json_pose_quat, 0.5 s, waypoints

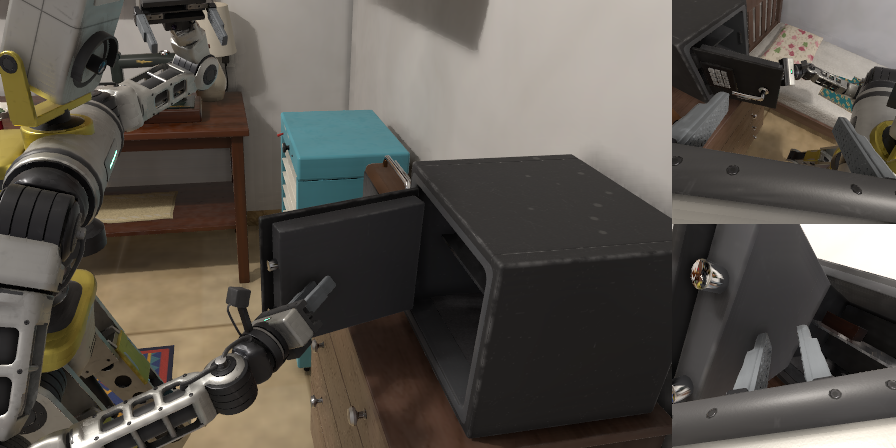R 420 -200 163, 68 71 17, 49 -62 61, 29. L 243 114 477, 29 -80 -52, -95 -31 -4, 110. Camera 288 -920 661, 19 86 -47, 98 -20 3
{"right": {"position": [0.420, -0.200, 0.163], "rotation": [0.051, -0.477, -0.433, -0.764], "gripper": 0.029}, "left": {"position": [0.243, 0.114, 0.477], "rotation": [0.271, 0.700, -0.519, 0.409], "gripper": 0.110}}

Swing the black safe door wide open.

{"right": {"position": [0.400, -0.115, 0.167], "rotation": [0.144, -0.544, -0.339, -0.754]}, "left": {"position": [0.243, 0.115, 0.477]}}
